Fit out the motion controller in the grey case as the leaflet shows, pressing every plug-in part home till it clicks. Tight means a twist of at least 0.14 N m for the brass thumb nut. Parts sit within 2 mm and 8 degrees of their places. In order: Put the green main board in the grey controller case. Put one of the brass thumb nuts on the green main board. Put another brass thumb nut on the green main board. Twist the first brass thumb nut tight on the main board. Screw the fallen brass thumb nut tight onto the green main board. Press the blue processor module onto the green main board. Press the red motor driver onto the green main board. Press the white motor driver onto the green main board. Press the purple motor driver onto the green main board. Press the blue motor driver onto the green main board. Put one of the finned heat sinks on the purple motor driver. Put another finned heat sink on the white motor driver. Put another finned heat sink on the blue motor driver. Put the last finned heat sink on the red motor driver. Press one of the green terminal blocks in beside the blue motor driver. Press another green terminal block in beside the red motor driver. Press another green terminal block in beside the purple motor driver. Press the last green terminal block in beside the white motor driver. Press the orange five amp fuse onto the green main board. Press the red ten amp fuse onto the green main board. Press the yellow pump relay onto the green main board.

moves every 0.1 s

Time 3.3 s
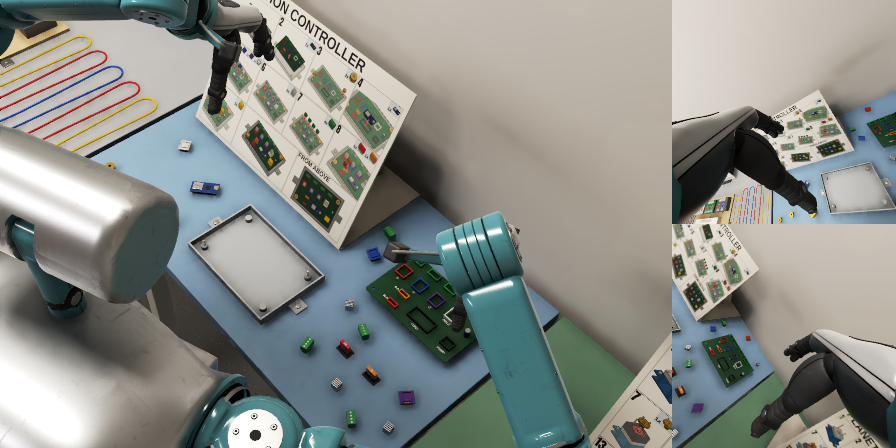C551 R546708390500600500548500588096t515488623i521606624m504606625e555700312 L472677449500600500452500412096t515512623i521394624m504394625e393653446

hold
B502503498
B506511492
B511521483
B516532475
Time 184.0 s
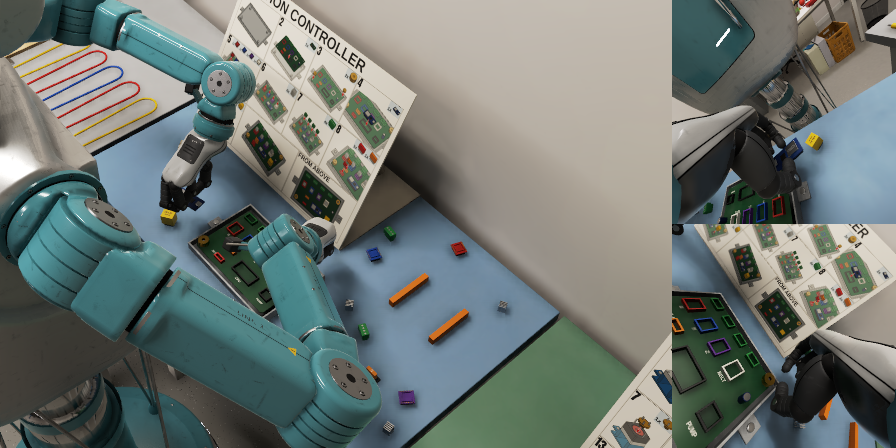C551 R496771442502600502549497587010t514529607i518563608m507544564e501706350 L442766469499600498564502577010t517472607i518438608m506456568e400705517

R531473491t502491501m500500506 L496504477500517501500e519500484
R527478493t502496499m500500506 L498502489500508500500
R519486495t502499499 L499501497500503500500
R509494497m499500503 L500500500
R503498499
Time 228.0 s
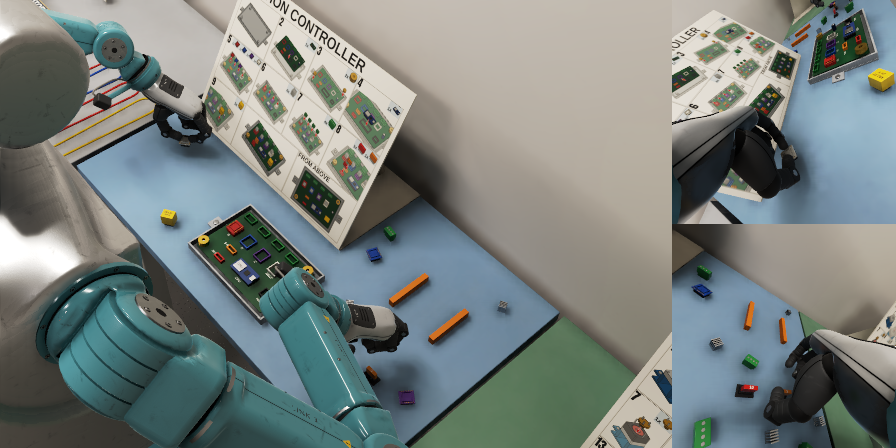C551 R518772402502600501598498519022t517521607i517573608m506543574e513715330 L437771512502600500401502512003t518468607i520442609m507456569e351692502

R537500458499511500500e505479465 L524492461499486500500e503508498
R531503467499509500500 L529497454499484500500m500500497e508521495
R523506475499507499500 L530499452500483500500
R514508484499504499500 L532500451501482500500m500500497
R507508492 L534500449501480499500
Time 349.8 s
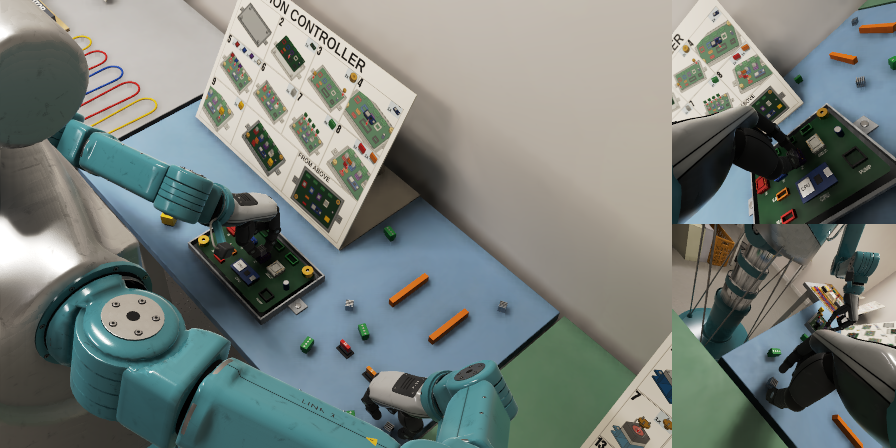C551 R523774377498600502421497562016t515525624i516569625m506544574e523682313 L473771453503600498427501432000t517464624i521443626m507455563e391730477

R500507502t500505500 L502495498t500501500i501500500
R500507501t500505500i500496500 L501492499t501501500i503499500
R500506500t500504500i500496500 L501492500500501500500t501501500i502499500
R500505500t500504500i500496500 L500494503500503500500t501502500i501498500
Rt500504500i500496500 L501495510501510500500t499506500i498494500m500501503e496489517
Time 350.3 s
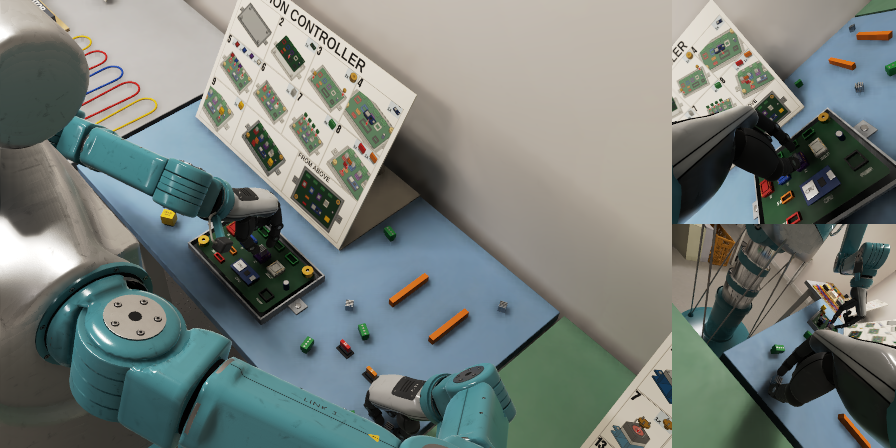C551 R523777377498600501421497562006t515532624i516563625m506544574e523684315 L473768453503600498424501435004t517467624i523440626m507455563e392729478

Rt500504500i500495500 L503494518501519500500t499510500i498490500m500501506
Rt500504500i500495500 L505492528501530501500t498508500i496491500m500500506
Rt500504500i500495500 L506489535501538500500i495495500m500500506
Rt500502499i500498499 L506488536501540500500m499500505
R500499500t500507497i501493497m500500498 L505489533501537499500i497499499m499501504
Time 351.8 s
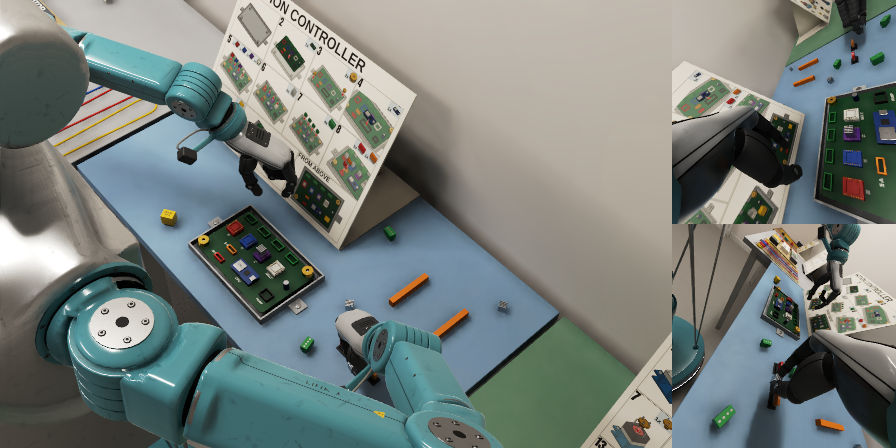C551 R510767397499600502462498593000t515536624i516558625m506544566e526677318 L477761474503600499401503510018t515476624i515430625m506457574e383706501

R485500520500515501500e501512506
R483501523500517500500e496528502
R481500529500522500500m500501498
R480500533500527499500
R477500540501531499500
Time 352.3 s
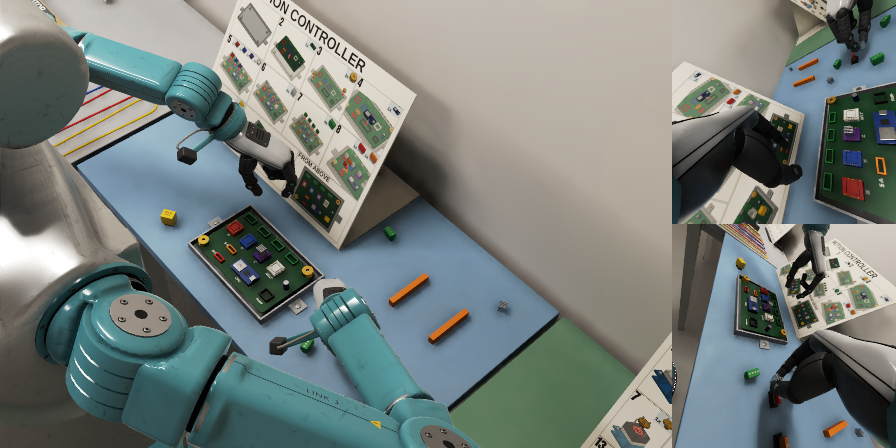C551 R500768412500600501502499600000t515536624i516558625m506545563e524691323 L477761474503600499401503510018t515476624i515430625m506457574e383706501

R471500548501536499500
R467499553501540499500
R466499554501541499500
R468500550500538499500
R473500540500531500500e461530564
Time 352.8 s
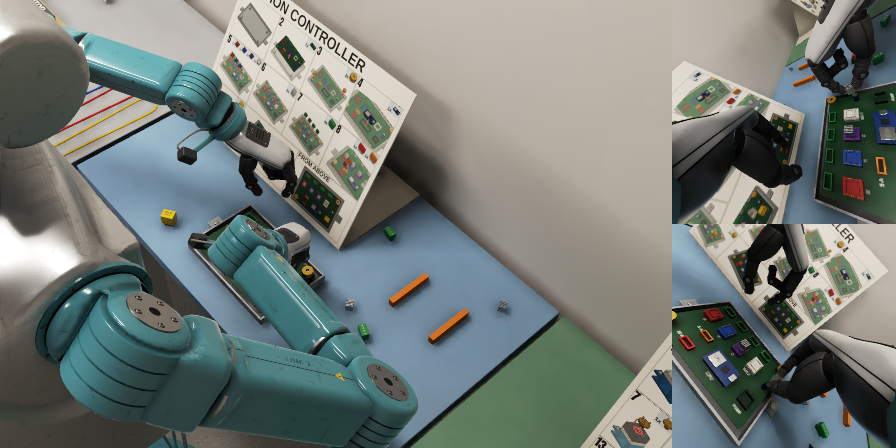C551 R485767437501600502559498580000t515536624i516558625m506545562e512718355 L477761474503600500401503510018t515476624i515430625m506457574e383706501

R480500528500522499500e470516546
R489501515500513499500 L500500500
R495502506
R499502501
R500502500
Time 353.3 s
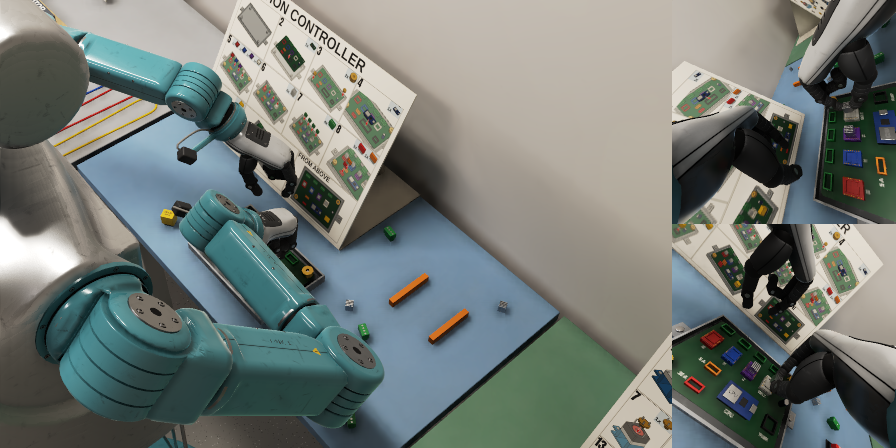C551 R480768445502600502575497566000t515536624i516558625m506545562e503722368 L477761474503600499401503510018t515476624i515430625m506457574e383706501

R500502500
R500502500
hold
hold
hold
R500502500500503501500
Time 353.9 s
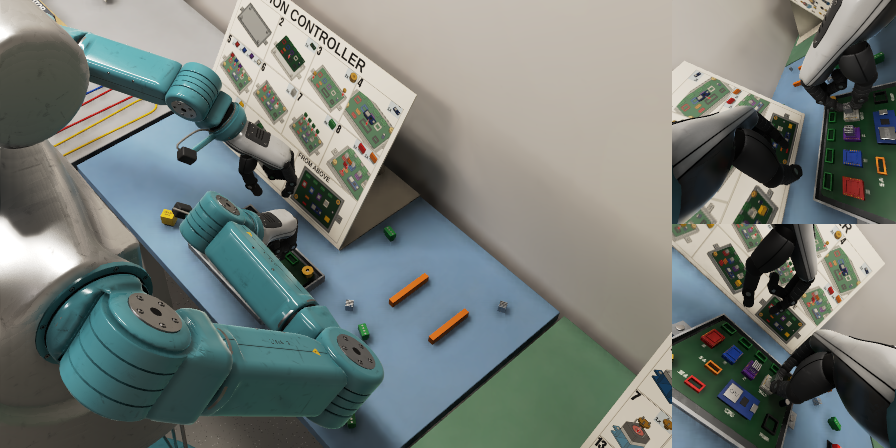C551 R480768445502600502575497566000t515536624i516558625m506545562e503723367 L477761475503600499401503510018t515476624i515430625m506457574e383706501

R500504499501506502500
R500504499501505502500
R500504500
R500504500
R500503500
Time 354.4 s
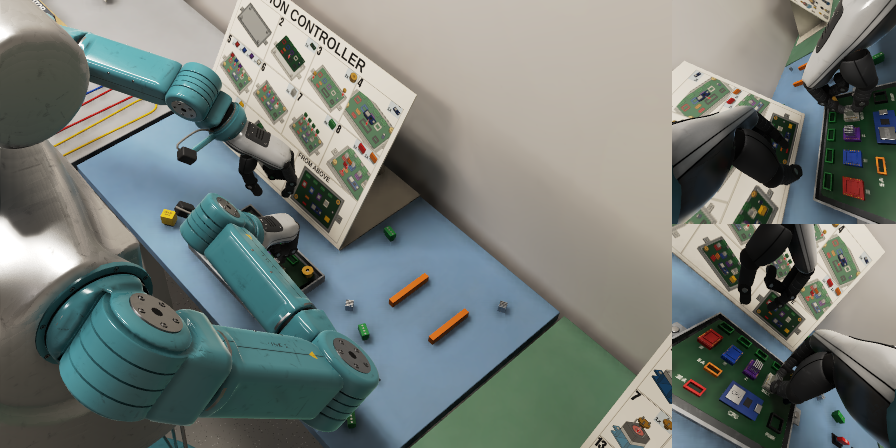C551 R480771445500600503579499561000t515536624i516558625m506545562e501724367 L477761475503600499401503510018t515476624i515430625m506457574e383706501

R500502500
hold
hold
R500503499t503518493i503483493m500500501
R499505499t504520492i504480492
R499508499t504521492
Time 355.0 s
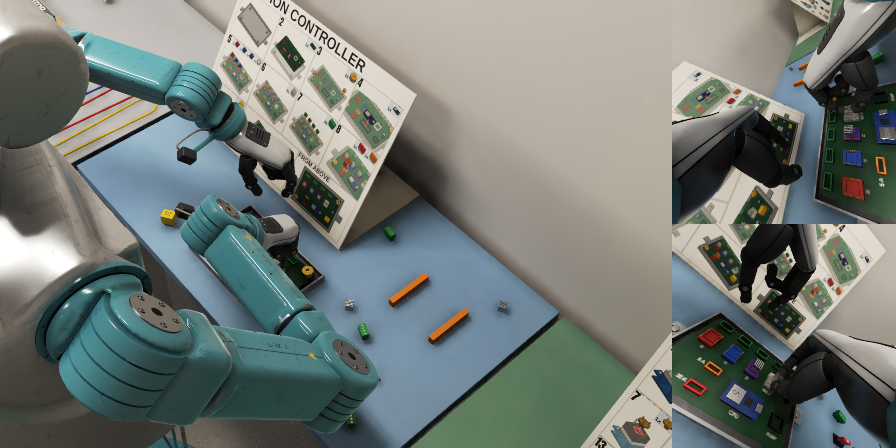C551 R480771444500600503579498561000t516537624i518558625m506545563e501724367 L477761474503600499401503510018t515476624i515430625m506457574e383705501

R499510499t503520492i502479491
R499510499m500500499
R499510499499500501500i497479490
hold
R498508499t501520492i495481491
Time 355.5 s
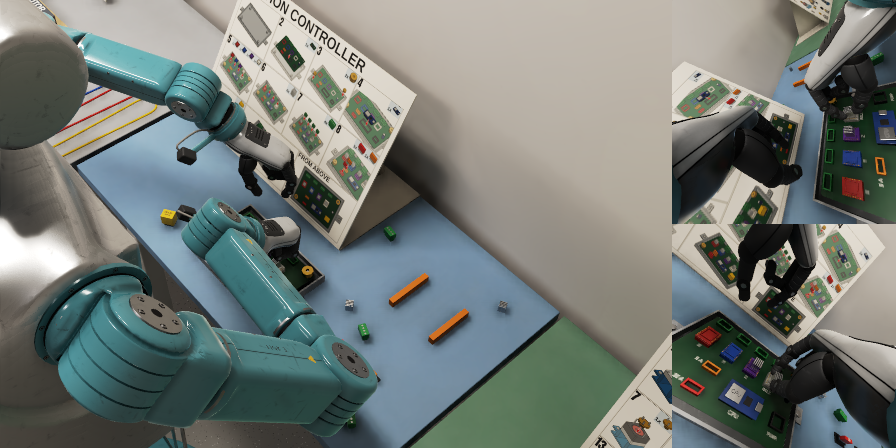C551 R480772444500600504580498560000t517536624i527555625m506545562e501725366 L477761474503600500401503510018t515476624i515430625m506457574e383706501

R497503500t501521492i492483493
R498499500
R501498499i504479491
Rt505519493i504477490
hold
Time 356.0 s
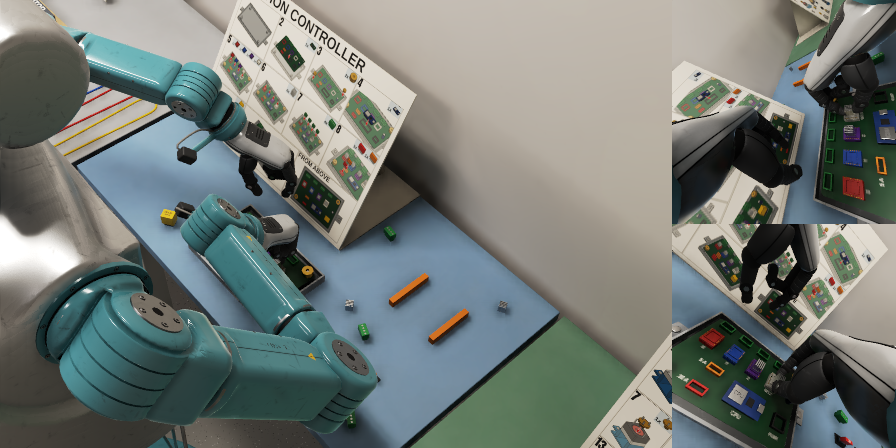C551 R479771445499600503579499561000t513537624i516558625m506545562e501725367 L477761475503600499401503510018t515476624i515430625m506457574e383706501

hold
Rt502510497i500488495
Rt501500500i498500500
Rt501499500i497502500
Rt501498500i498502500
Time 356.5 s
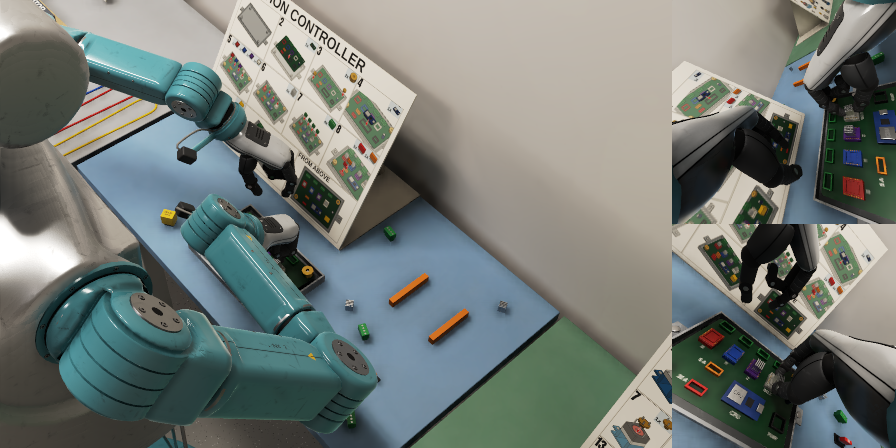C551 R479771445499600503579499561002t512536624i518559626m506545562e501725367 L477761475503600499401503510018t515476624i515430625m506457574e383706501

Rt501498500i499502500
Rt500498500i499502500
Rt500497500i499503500
Rm500500502
Rt501497500m500499505
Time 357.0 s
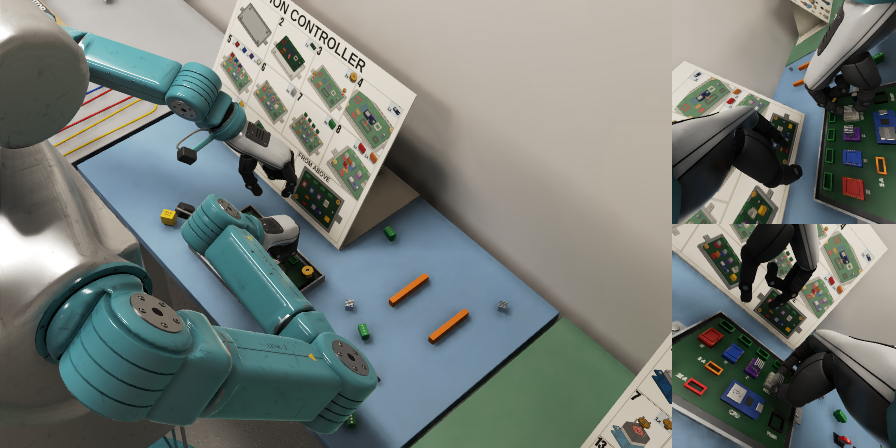C551 R480771444499600502579499561007t513532624i516563626m506545563e501725367 L477761475503600499401503510018t515476624i515430625m506457574e383706501

Rt502498501m500497506
R500496500500498499500m500500505
R499489501499496497500i499500500m500500503
R499487501499496497500t501500500m500500502
Rm500500502
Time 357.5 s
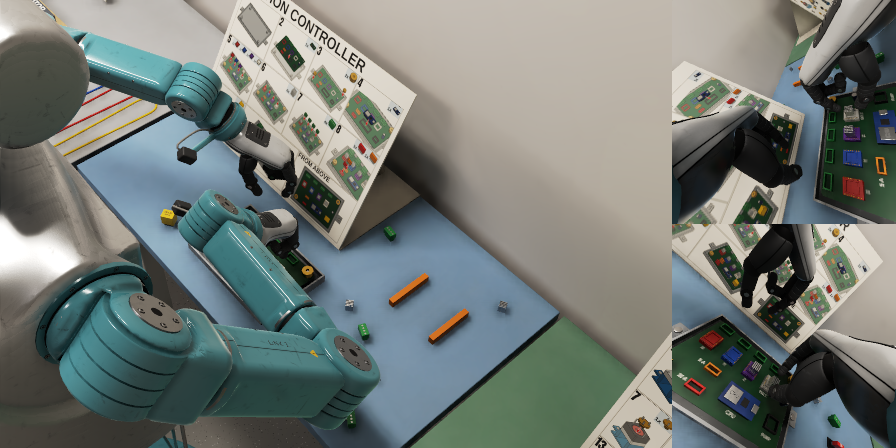C551 R479768445502600502577497564009t514530625i515564626m507543569e502723368 L477761475503600499401503510018t515476624i515430625m506457574e383706501

R501498500500499500500m500500502
Rm500500502
R500500500m500500502
Rt500504500i500496500m500500503
Rt500506500i501494500
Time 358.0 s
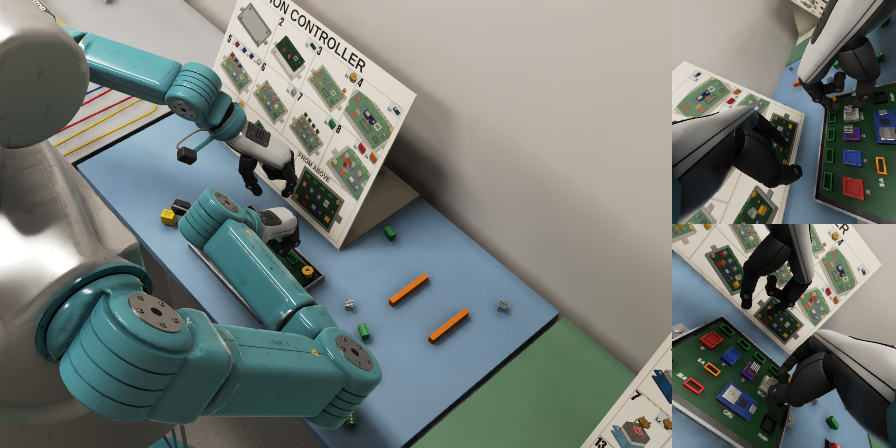C551 R480767445502600502576497565007t515531625i515563626m507543573e502723367 L477761475503600499401503510018t515476624i515430625m506457574e383706501

R500499500t500506500i501493500e502497503
Rt500506500i501493500
R500500500t500505500i501493500
Rt500505499i501494499
hold
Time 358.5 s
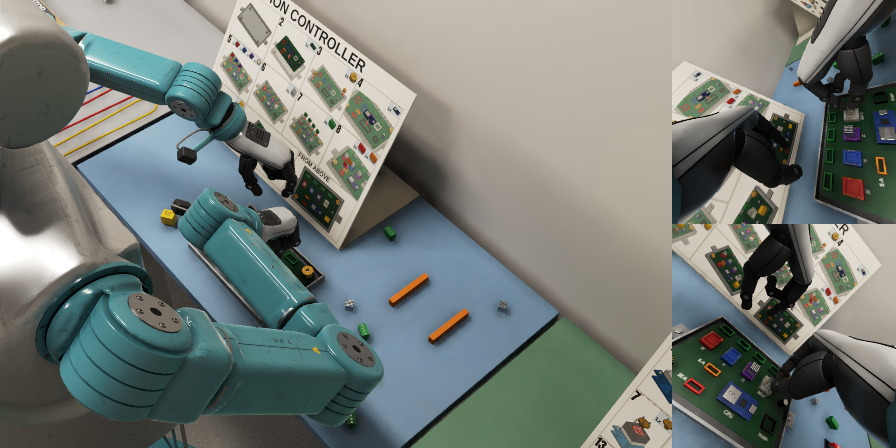C551 R480767445502600502576497565000t515540625i517553626m507543574e503722368 L477761474503600499401503510018t515476624i515430625m506457574e383706501

Rt501509497i502491497m500500499
R500501500t501509497i501490497m500500497
R500503500t500504499i500495499
R500506499m500500497
R500507499m500500497
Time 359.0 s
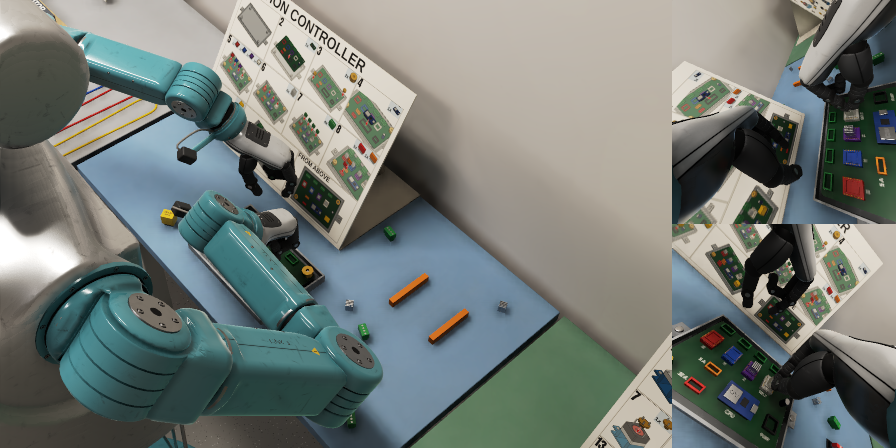C551 R480768445502600502576497565000t515540624i517551625m507543571e502723368 L477761475503600499401503510018t515476624i515430625m506457574e383706501

R500508498t501509497i501492497
R499509498499500500500t501510497i501491497
R500510498t502511497i502491497m500500499
Rt502512496i502490496
Rt502513496i502489496m500501498
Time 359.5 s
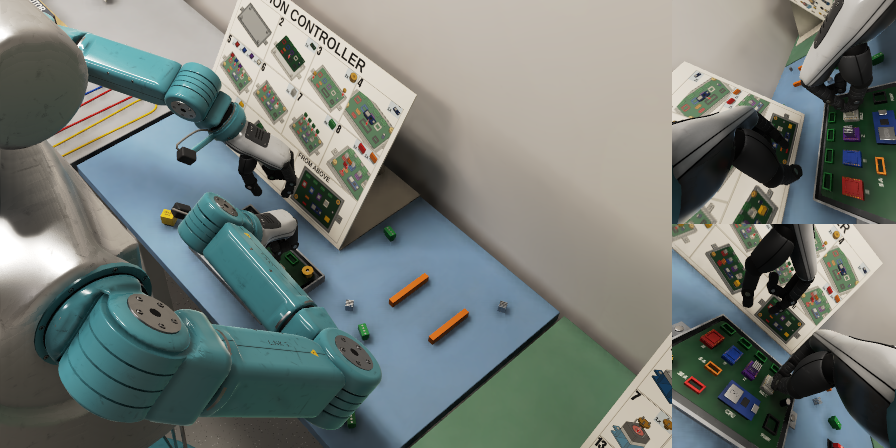C551 R480769445503600503576496565000t515541624i517551625m507543568e502723367 L477761474503600500401503510018t515476624i515430625m506457574e383706501

R500506498t502514495i502487495
R500502499t502514495i502486494
Rt502515495i502485494m500500499
Rt502516494i503484493m500500498
Rt502517494i503483493
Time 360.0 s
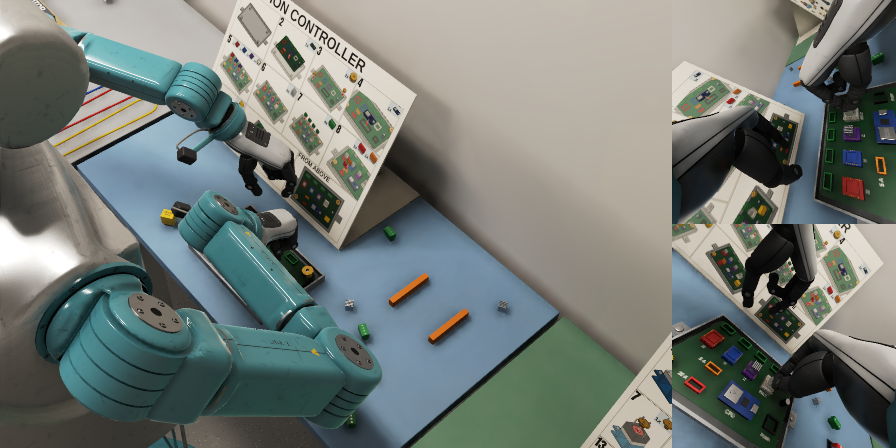C551 R480768445502600502576497565000t514542624i517551626m507544566e502723368 L477761474503600499401503510018t515476624i515430625m506457574e383706501

Rt503517493i504481492m500500498
Rt503518492i504480491
R500502499t502516494i503482493
R500501499t502507497i502492497m500499504
R502500499t501497499i499503499m500500506
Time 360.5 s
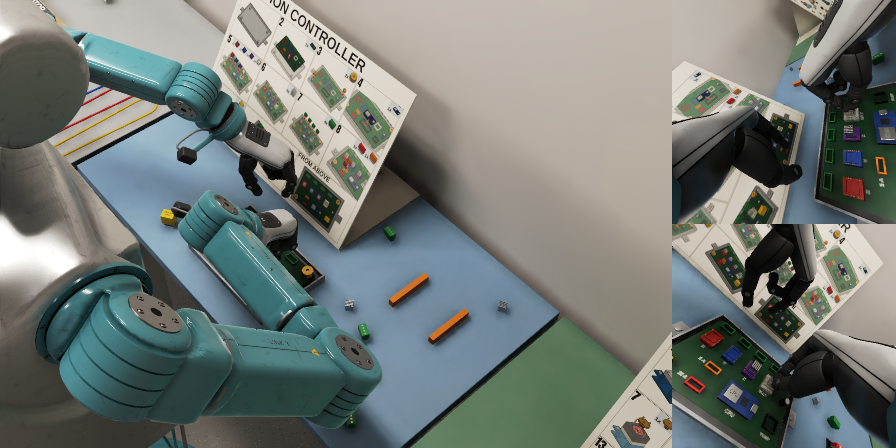C551 R480768445502600502576497565000t514542624i518551626m507544565e502723368 L477761475503600499401503510018t515476624i515430625m506457574e383706501

R505500499500502500500t501493500i498508500m500500506
R515500497500506500500i498506500m499500506
R530500494500511500500t500496501
R546500492500516500500e512493489
R559501490500520500500m500500501
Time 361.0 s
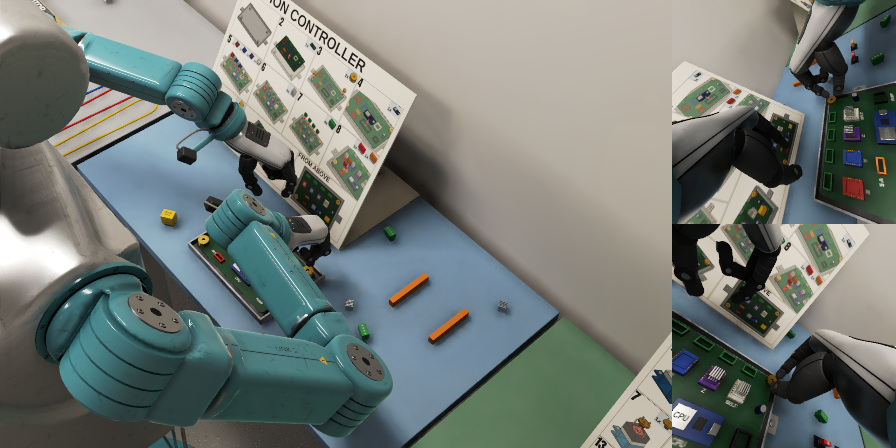C551 R495768442502600501587497550000t515535624i516558626m506544574e505722364 L477761475503600499401503510018t515476624i515430625m506457574e383706501

R566500489500522500500 L503501496
R568500488500524500500 L507502490e510502498
R569500488500524500500 L516504478e521507493
R569500488500524499500 L527505464e534514485
R569499488500524499500 L535507451e544518476
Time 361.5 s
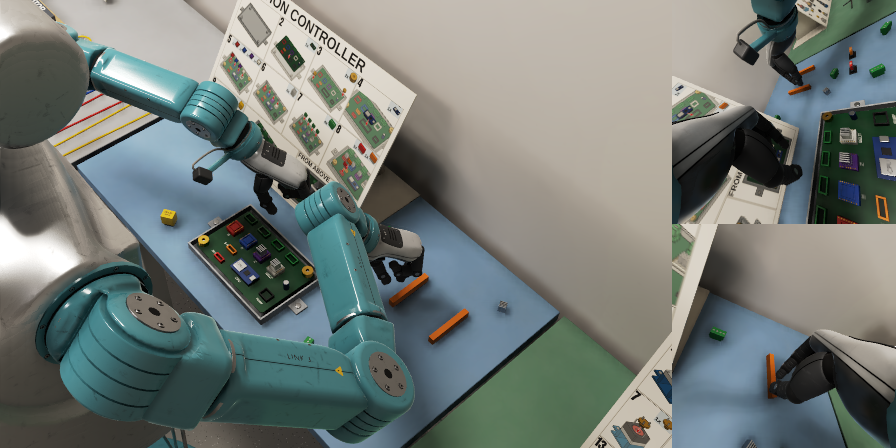C551 R530768435502600500600498509000t515535624i516558626m506544574e511717360 L485763463503600499401503510018t515476624i515430625m506457574e391709497

R569499488500524499500 L539508445
R568500489500523500500 L541509443
R566500489500523500500 L541509443
R559502490500521499500e503483524 L537510448
R548506492500516499500 L530511458
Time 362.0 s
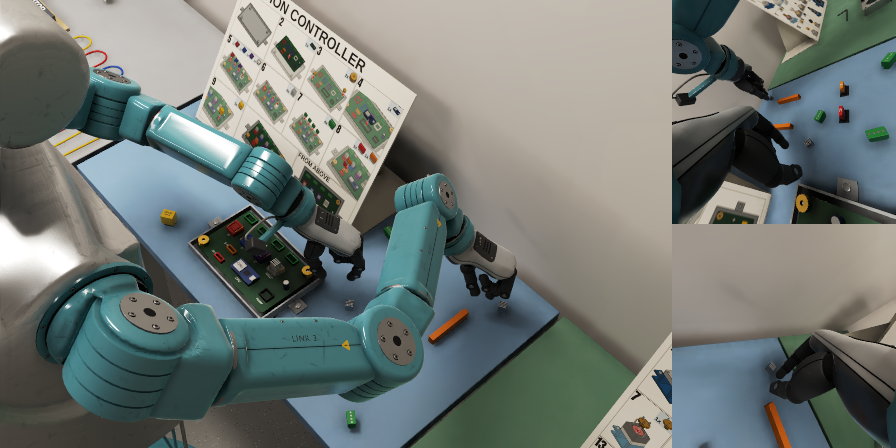C551 R564769429502600499595498469000t515535624i516558626m506544574e513710368 L505768435502600499401502510018t515476624i515430625m506457574e416717478

R532508495500511499500 L520512472
R516509498 L510512486
R505507500500501498500 L503509495
R501505501500500499500 L501505499
hold
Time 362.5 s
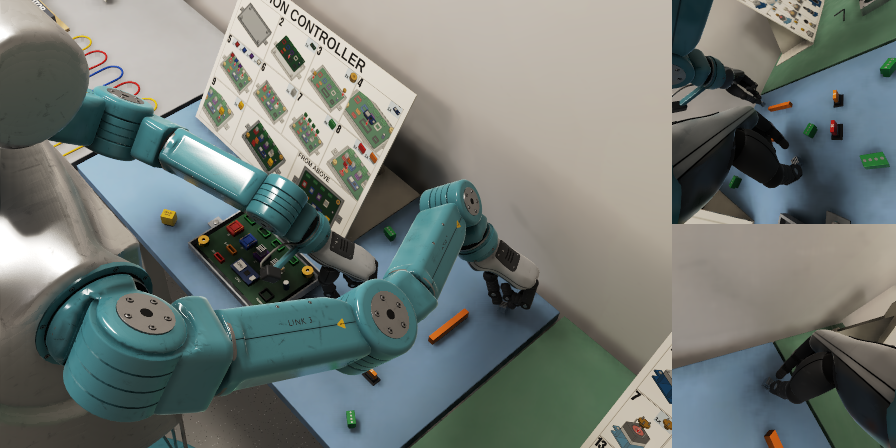C551 R570773428502600499592498462000t515535624i516558626m506544574e512708375 L509772429503600499401503510018t515476624i515430625m506457574e422719470

hold
hold
hold
Rt500498500i500503500 L500503501500501500500t500498500i500502500
Rt500492500i499508500 L499506502500502500500t500495500i500505500
Rt500489500i499511500 L499508502500502501500
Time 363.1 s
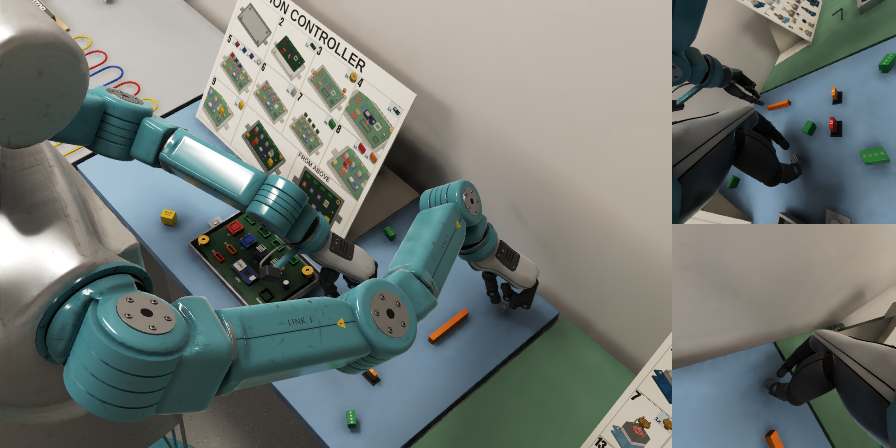C551 R570773428502600499592497462007t515531625i515562625m506544574e512708376 L509774430503600499401503512013t516473624i515433625m506457574e421719470

L499508502500502501500t500496500i500505500e501498502
L500506501t500496500i500505500
Ri500502500 L500505501500501500500i500505500
Lt499496500i500505500
Lt499496500i500505500
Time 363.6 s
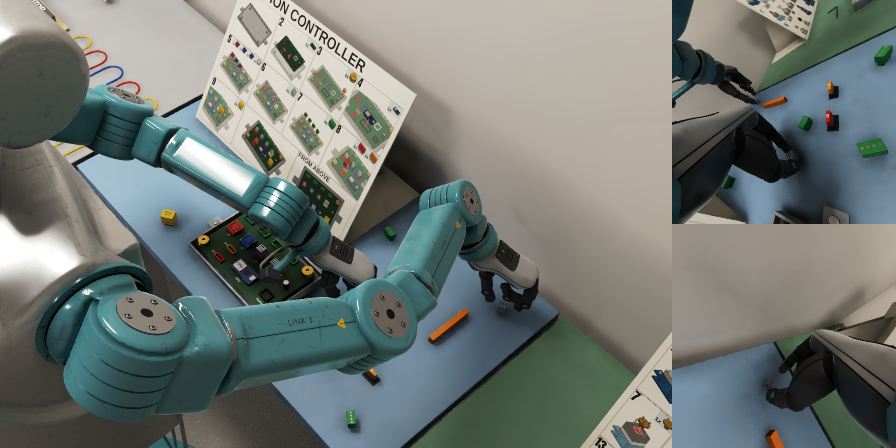C551 R570773428502600499592497462017t515524624i515569626m506544574e512708376 L509777430502600499401502514005t515468624i516439626m506457574e422718470

Lt500496500i501505500
Lt500496500i501506500
Lt500498499i500503499
L500499500t501493498i501508497m500500499
L500494500t501488496i502512495m501500497
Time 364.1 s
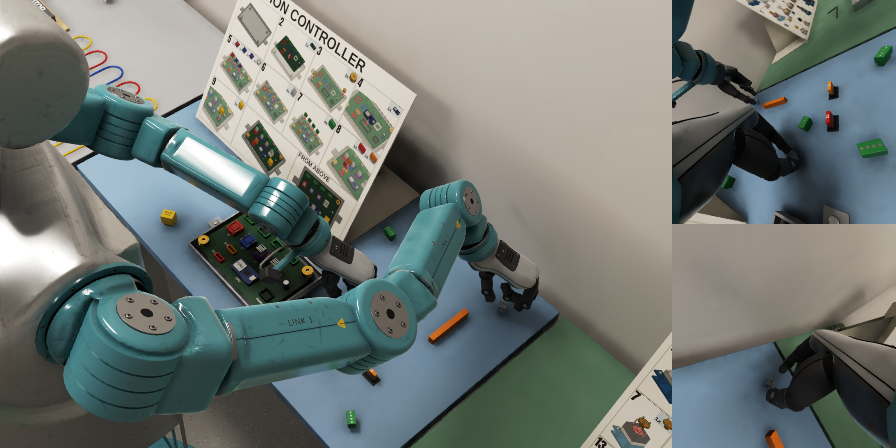C551 R570773428502600499592497462017t515524624i515569626m506544574e512708376 L509776430502600499401502514001t515466624i516443625m506457573e422718470

L498486502500499500500t501487495
L491477506500494500500t502486496i502512496m500500497
L482472512500489500500m500500497
L469476521500482500500m500500497
L458484529500476500500i502513495m500500497
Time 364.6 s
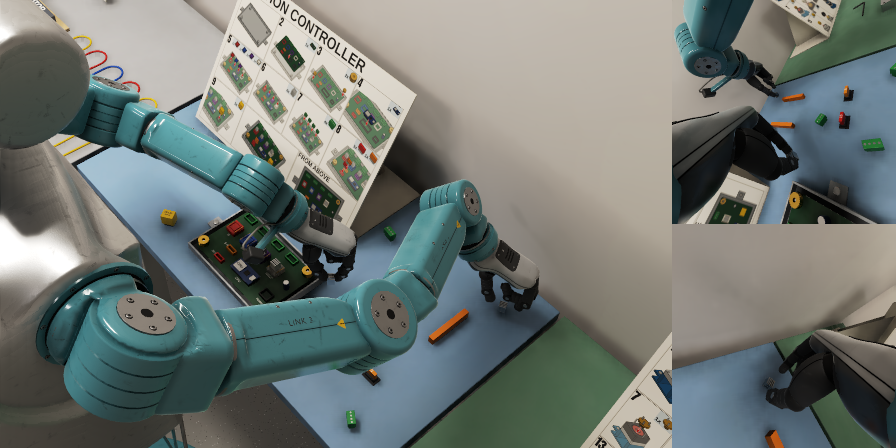C551 R570773428502600499592498462017t515524624i515569626m506544574e512708376 L500765437503600500400503494000t515465624i516443626m507457568e415719476

L451492534500472501500e461511518
L448498536500470501500m500500497e459510515
L448501536501469501500e459510511
L450502534501471501500m500500497e461509507
L459506528501476501500e468507504
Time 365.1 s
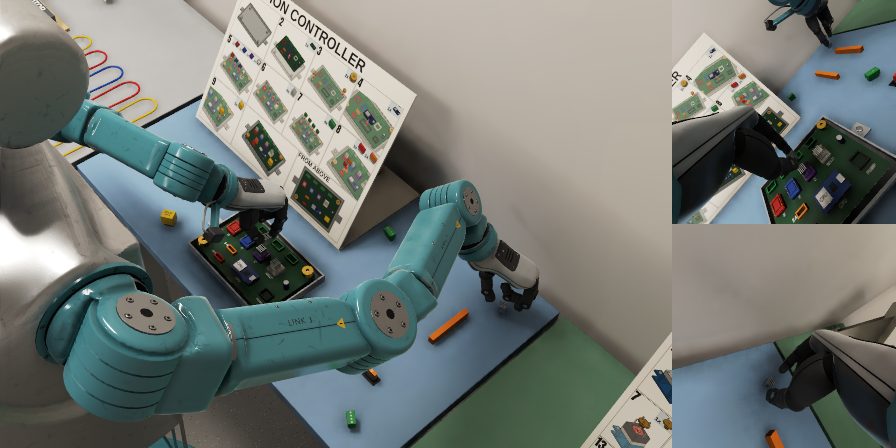C551 R570773428502600499592497462017t515524624i515569626m506544574e512708376 L474763455503600501416503446000t515465624i516443625m507456564e394724483

L470511521500482501500
L483513512500489501500m500499499
L492510505
L498507501
hold
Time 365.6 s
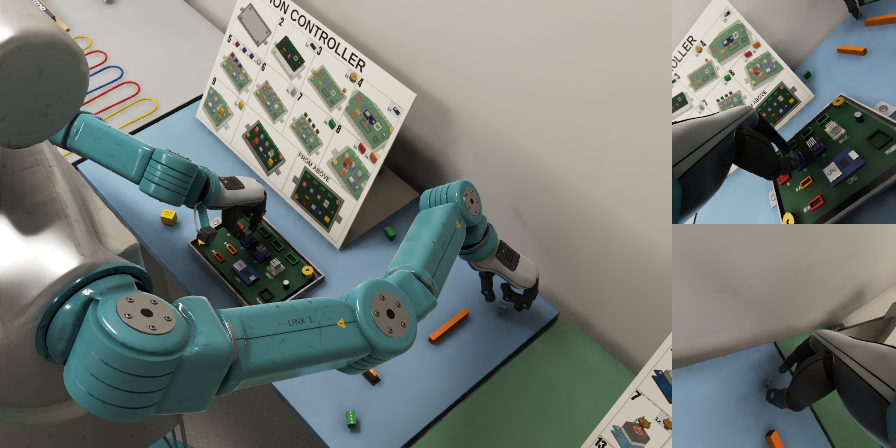C551 R570773428502600499592497462017t515524624i515569626m506544574e512708376 L467768459502600501424502435001t515465624i516443625m507455563e386726483

hold
L500501500
hold
hold
hold
L499501501499498498500
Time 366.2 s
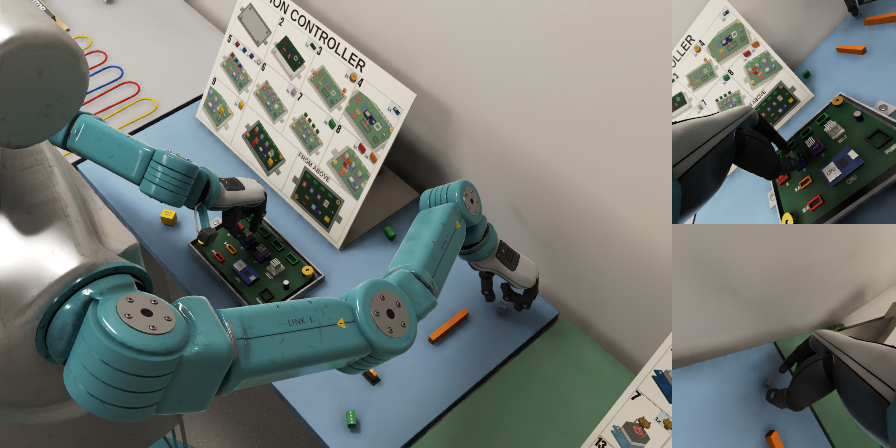C551 R570773428502600499592497462017t515524624i515569626m506544574e512708376 L467769459501600501424502435001t515465624i516443625m507455563e386726483

L499502502498497496500
L499503502
L500503501499499498500
L500503501
L499503500
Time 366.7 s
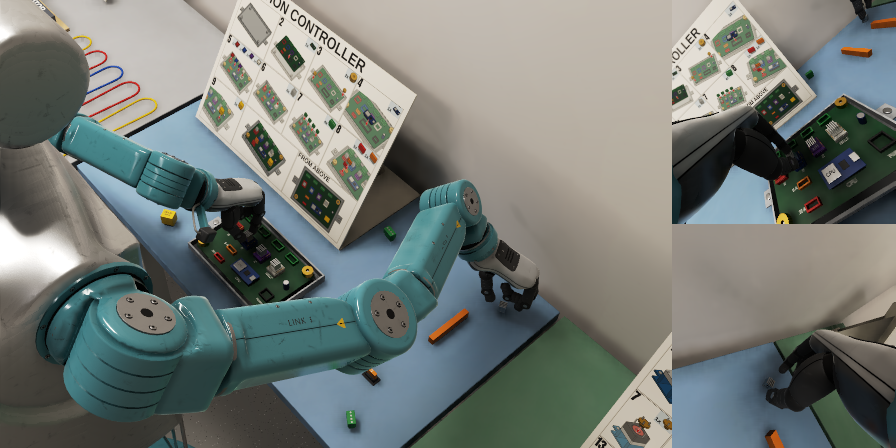C551 R570773428502600499592497462017t515524624i515569626m506544574e512708376 L467770460506600499426504433001t515465624i516444625m507455563e384727483

L500502500
L500502500
L500501500
hold
hold
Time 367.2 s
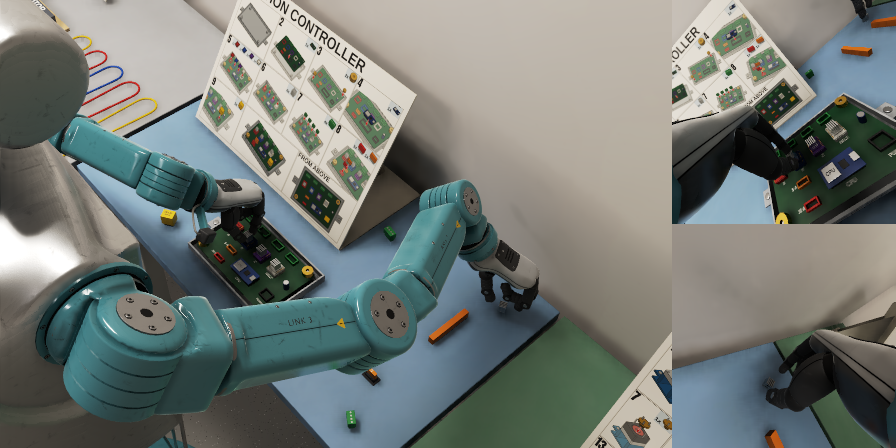C551 R570773428502600499592497462017t515524624i515569626m506544574e512708376 L467770460506600499426504433001t515465624i516444625m507455563e384727483

L500503500t502481493i503518493
L499505500t503478491i504520491
L498507500t503477491i504521491
L498510500
L498510500
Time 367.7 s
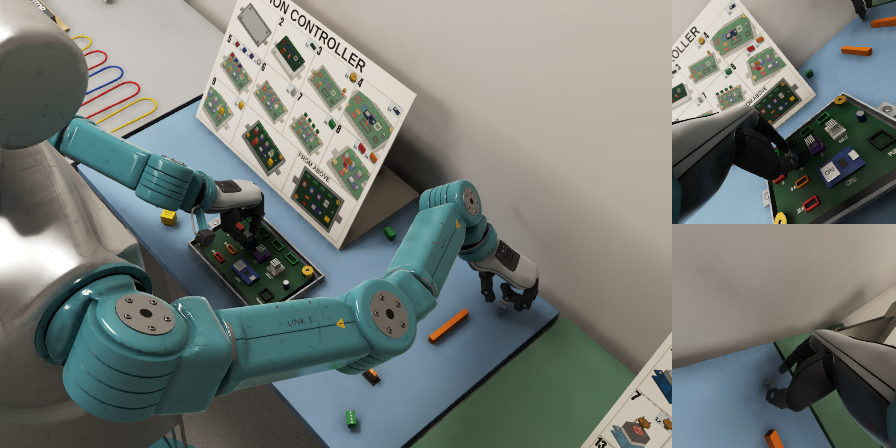C551 R570772428502600499592497462017t515524624i515569626m506544574e512708376 L467771460507600499426504433000t515464624i516444625m507455563e383727483

L498510500
hold
L498509500
L499504500
L500499501
L500499501
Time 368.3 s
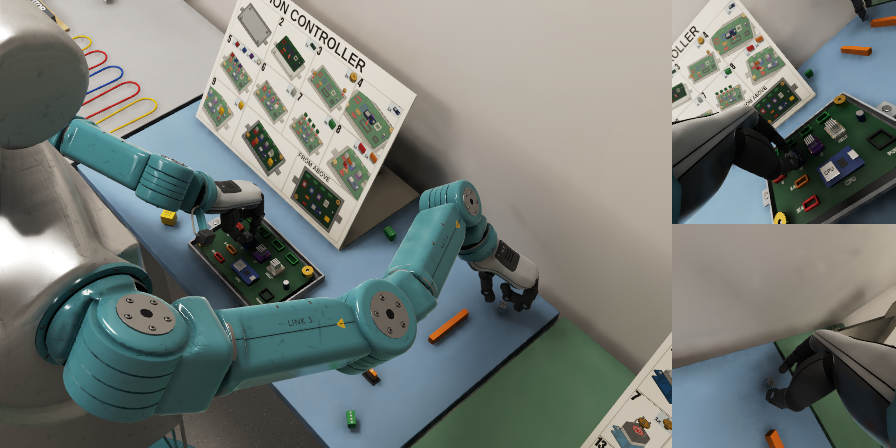C551 R570773428502600499592498462017t515524624i515569626m506544574e512708376 L467771460506600499426504433000t515464624i516443625m507455563e383727483

hold
hold
R500503501t500506500i500495500 L500499500t501489496i502512496
R500505501 L500498500t499500500i500501500
R500507502500501499500t500506500i500494500 L500496501t500501500i500499500
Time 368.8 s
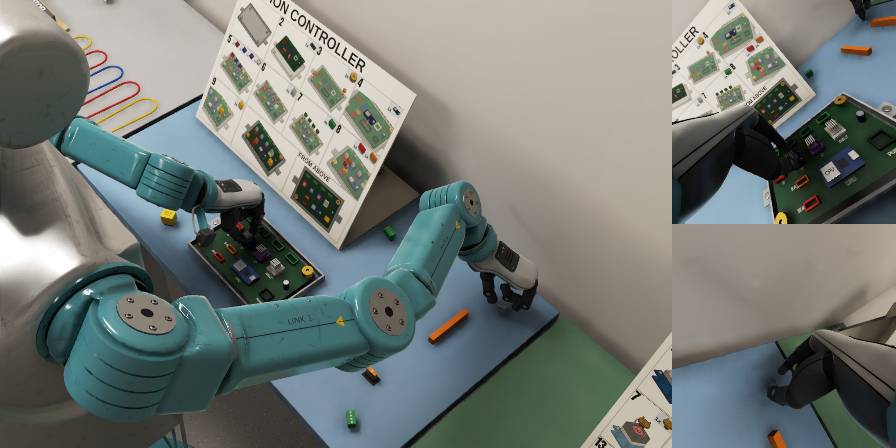C551 R571774429502600499592497462010t515529624i515565626m506544574e511708376 L467771460506600499426504433002t515466624i516442626m507455563e383727483

R500508502t500505500i500494500 L500494501t500501500i500499500
R500507502t500504500i500494500 L499493501t500501499i500498499e502496504
R500505501t500504500i501494500 L497494502t500502500i499498500
Rt500505500i501494500 L489496507500503501500t500508500i499491500m500500502
Rt500503500i501494500 L479496513500506501500t500509500i499490500m500501507
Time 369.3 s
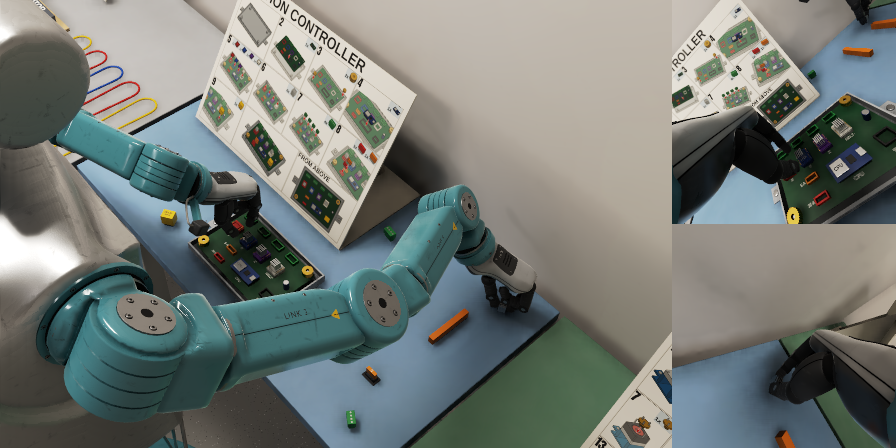C551 R571776429503600499592497461002t515534625i516558626m506544574e509708379 L464768462505600499424503435010t515471624i515436626m507456564e382725485

Rt501504498i501495498 L466494522500510502500m500500505
Rt501509497i501490496m500500497 L456492529500512502500i500496500m500500503
Rt501514495i502487494 L450491533501514502500m500500502e439452527
R499499500i502488495m500500497 L448491534501515502500e438443522
R499492500t501515495i502488495m500500497 L451491532500514502500m500500502e444441514
